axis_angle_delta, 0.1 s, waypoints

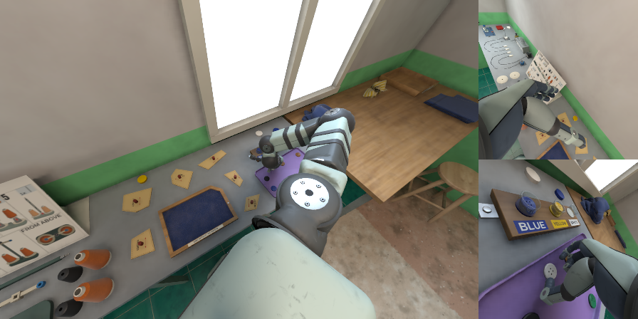R 258 -518 15, 0 1 -100, 4 -100 -1, 26, tips 13 13 91, 14 66 91, 5 37 62, -8 34 55. L 467 123 626, 48 -68 -56, -56 -73 40, 81, tips 13 10 103, 18 -89 104, 3 -89 105, -11 -90 102. Base. Head -50 54. Camera 100 -58 707, 38 -45 -81, -77 -64 0

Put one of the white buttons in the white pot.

right position: 0.0 0.3 -0.8; rotation: 0.14 -0.03 0.99 0.2; gripper: 1.9; thumb: 0.0 0.5 0.0; index: 0.0 -0.5 0.0; middle: 0.0 0.0 -0.1; ring: 0.0 0.0 0.0
left position: 0.0 -0.1 0.0; rotation: -0.86 -0.49 -0.16 0.1
base: 0.0 0.0 0.0
head: 0.4 -0.3
